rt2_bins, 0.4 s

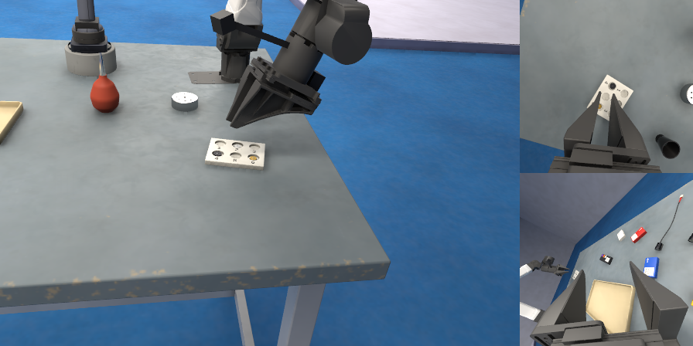R 295 -376 131, 79 56 -25, 30 -70 -65, 75. L 403 219 75, 7 -42 -90, -100 -6 -5, 19. Camera 965 73 361, -79 27 -55, 26 96 10

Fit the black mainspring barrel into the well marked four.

0 128 128 128 128 128 128 0 124 151 155 127 134 132 191
